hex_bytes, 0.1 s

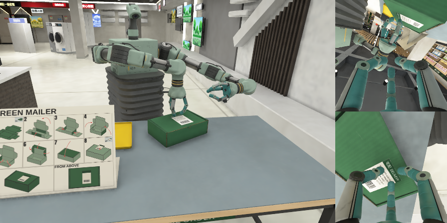R 54 448 1059, 0 100 1, 43 -1 90, 36, tips 0 -27 147, 22 12 146, -23 13 147. L 238 342 1096, -96 5 -28, 20 82 -53, 21, tips 0 19 146, 16 -9 146, -16 -9 146. Base. Camera 553, 1 39 92, 100 -2 0

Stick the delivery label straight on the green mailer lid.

7EE7FA85C7FB810803BD28008147FE8008008008008008008037FB800800800800DA0800800800800800800800800800800800800
